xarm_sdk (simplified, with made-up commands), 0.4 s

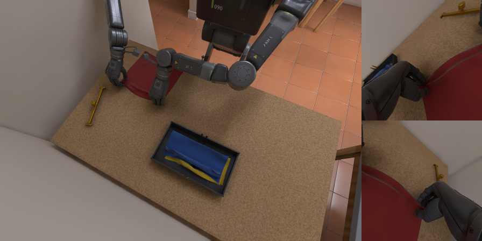R 429 -386 15, -1 0 -100, 100 -3 -1, 18, tips 15 25 125, 21 60 126, 4 58 125, -13 56 122, -28 58 109. L 435 -170 16, 1 0 -100, -100 2 -1, 15, tips 15 -28 125, 21 -60 127, 4 -56 126, -13 -56 122, -28 -66 110. Base. Camera 734 130 759, -31 -18 -93, -44 90 -3
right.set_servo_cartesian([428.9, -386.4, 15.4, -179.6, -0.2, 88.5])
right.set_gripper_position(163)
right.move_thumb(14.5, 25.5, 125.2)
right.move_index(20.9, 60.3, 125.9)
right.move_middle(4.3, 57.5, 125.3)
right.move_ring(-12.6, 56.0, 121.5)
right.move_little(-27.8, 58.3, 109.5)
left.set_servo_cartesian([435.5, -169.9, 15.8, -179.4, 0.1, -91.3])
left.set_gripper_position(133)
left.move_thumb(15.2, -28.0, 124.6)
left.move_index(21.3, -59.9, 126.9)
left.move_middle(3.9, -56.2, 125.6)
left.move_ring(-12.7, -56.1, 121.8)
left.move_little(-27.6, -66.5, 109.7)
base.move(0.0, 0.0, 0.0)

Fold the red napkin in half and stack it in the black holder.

right.set_servo_cartesian([425.9, -386.4, 13.1, -179.6, -0.2, 88.5])
right.set_gripper_position(69)
right.move_thumb(14.6, 27.4, 124.3)
right.move_index(21.0, 49.5, 125.4)
right.move_middle(4.3, 49.4, 125.4)
right.move_ring(-12.7, 47.9, 121.6)
right.move_little(-28.0, 49.4, 109.5)
left.set_servo_cartesian([432.0, -169.7, 13.1, -179.7, 0.3, -91.3])
left.set_gripper_position(0)
left.move_thumb(15.1, -39.2, 124.4)
left.move_index(20.5, -46.1, 124.5)
left.move_middle(3.9, -49.6, 125.3)
left.move_ring(-12.7, -47.4, 121.9)
left.move_little(-27.7, -56.4, 108.7)
base.move(0.0, 0.1, 0.0)
